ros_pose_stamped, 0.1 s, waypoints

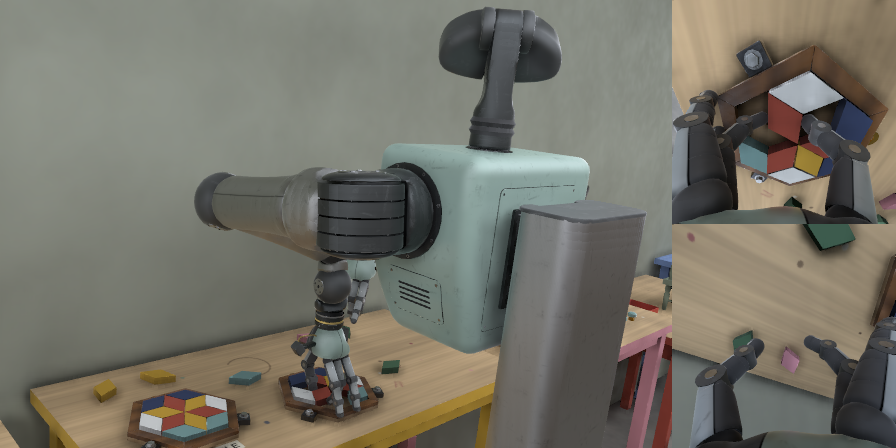R 586 -301 109, 0 0 -100, -50 87 0, 46, tips 0 -33 145, 23 100 131, 0 31 147, -23 101 131. L 407 -43 28, -1 0 -100, 100 0 -1, 38, tips 0 29 145, 23 -80 145, 0 -26 147, -23 -80 145. Base. Camera -505 818 646, 72 -67 -20, -67 -74 10
right_pose: {position: {x: 0.5860, y: -0.3014, z: 0.1093}, orientation: {x: -0.257, y: 0.966, z: -0.001, w: 0.001}}
right_gripper: {position: 0.0464}
right_thumb: {thumb_x: 0.0000, thumb_y: -0.0328, thumb_z: 0.1449}
right_index: {index_x: 0.0230, index_y: 0.1005, index_z: 0.1311}
right_middle: {middle_x: 0.0000, middle_y: 0.0312, middle_z: 0.1468}
right_ring: {ring_x: -0.0230, ring_y: 0.1010, ring_z: 0.1307}
left_pose: {position: {x: 0.4066, y: -0.0434, z: 0.0282}, orientation: {x: -0.706, y: -0.708, z: 0.002, w: 0.004}}
left_gripper: {position: 0.0375}
left_thumb: {thumb_x: 0.0000, thumb_y: 0.0294, thumb_z: 0.1447}
left_index: {index_x: 0.0230, index_y: -0.0797, index_z: 0.1447}
left_middle: {middle_x: 0.0000, middle_y: -0.0258, middle_z: 0.1468}
left_ring: {ring_x: -0.0230, ring_y: -0.0798, ring_z: 0.1446}
base: {forward: 0.0000, left: 0.0000, turn_left: 0.000}

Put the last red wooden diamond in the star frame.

right_pose: {position: {x: 0.5862, y: -0.3014, z: 0.1093}, orientation: {x: -0.261, y: 0.965, z: -0.001, w: 0.005}}
right_gripper: {position: 0.0467}
right_index: {index_x: 0.0230, index_y: 0.1031, index_z: 0.1286}
right_middle: {middle_x: 0.0000, middle_y: 0.0301, middle_z: 0.1468}
right_ring: {ring_x: -0.0230, ring_y: 0.1034, ring_z: 0.1291}
left_pose: {position: {x: 0.4073, y: -0.0428, z: 0.0338}, orientation: {x: -0.702, y: -0.712, z: 0.000, w: 0.005}}
left_gripper: {position: 0.0407}
left_thumb: {thumb_x: 0.0000, thumb_y: 0.0324, thumb_z: 0.1447}
left_index: {index_x: 0.0230, index_y: -0.0799, index_z: 0.1445}
left_middle: {middle_x: 0.0000, middle_y: -0.0283, middle_z: 0.1468}
left_ring: {ring_x: -0.0230, ring_y: -0.0790, ring_z: 0.1450}
base: {forward: 0.0000, left: 0.0008, turn_left: 0.000}
